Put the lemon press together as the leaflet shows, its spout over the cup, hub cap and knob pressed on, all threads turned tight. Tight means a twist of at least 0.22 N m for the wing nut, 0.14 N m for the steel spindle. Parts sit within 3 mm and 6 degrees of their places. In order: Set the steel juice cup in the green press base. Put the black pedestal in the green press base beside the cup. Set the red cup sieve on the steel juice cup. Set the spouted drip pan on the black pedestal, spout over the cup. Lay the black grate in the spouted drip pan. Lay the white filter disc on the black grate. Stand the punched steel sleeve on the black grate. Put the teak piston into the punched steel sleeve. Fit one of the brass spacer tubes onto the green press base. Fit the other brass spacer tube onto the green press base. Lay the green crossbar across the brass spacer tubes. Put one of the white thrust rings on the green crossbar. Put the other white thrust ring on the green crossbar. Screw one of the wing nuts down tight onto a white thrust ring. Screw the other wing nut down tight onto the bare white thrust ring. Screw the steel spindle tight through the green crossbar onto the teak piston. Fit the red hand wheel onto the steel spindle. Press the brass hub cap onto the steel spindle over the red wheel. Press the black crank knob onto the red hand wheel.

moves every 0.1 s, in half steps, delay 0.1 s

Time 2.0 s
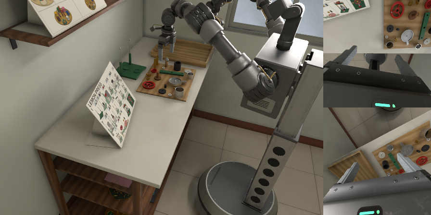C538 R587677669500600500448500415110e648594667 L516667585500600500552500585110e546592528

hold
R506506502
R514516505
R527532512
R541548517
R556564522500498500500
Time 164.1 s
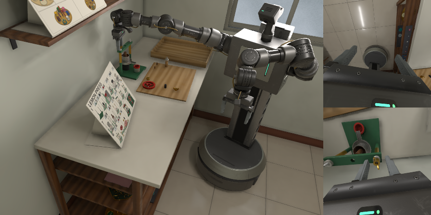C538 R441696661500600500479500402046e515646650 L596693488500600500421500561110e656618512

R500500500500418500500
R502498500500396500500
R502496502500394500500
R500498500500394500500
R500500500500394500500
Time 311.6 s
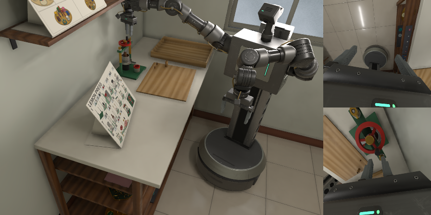C538 R455684691500600500420500560024e526624668 L596693488500600500421500561110e656618512

R582520494500500500540
R591524479500500500540e570438553
R594526467500500500540
R597530461502500498540
R595530459502500498540
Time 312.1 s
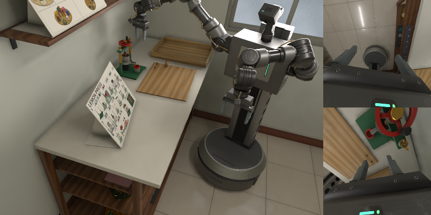C538 R476690687499600500420499560061e542608680 L596693488500600500421500561110e656618512

R589530459500500498540
R576524466498500498528e540496553
R562520471e528510554
R547516479e515516545
R531512486e508514531
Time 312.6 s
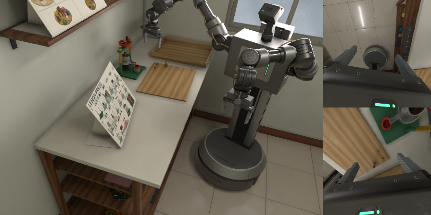C538 R495696678499600500420500560110e555604694 L596693488500600500421500561110e656618512

R518506493e503510518
Re500506506
hold
hold
hold
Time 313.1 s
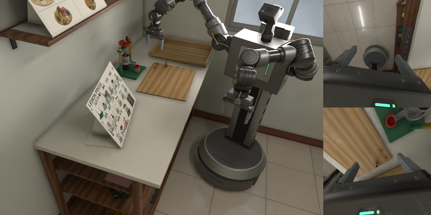C538 R498697677500600500420500560110e556606698 L596693488500600500421500561110e656618512

hold
hold
hold
hold
hold
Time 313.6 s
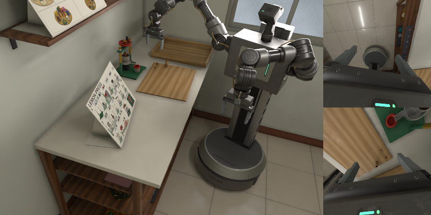C538 R498697677500600500420500560110e556606698 L596693488500600500421500561110e656618512

hold
hold
hold
hold
R502500500
done
